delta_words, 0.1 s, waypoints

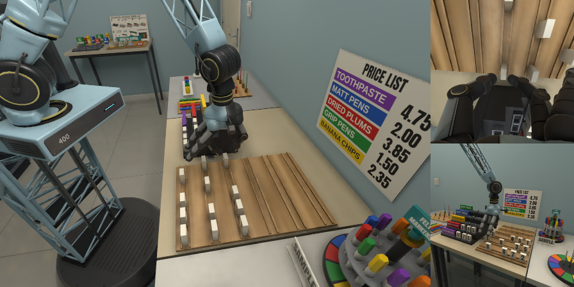R 21 438 539, 5 100 2, -99 5 -15, 22, tips 0 -24 176, 30 125 157, 0 21 178, -30 125 157. Base. Camera 525, -2 61 79, 100 3 0

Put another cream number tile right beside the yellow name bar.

R down 14 tipaway 1 open 1t500500500i500500500m500500500r500500500 B500500500
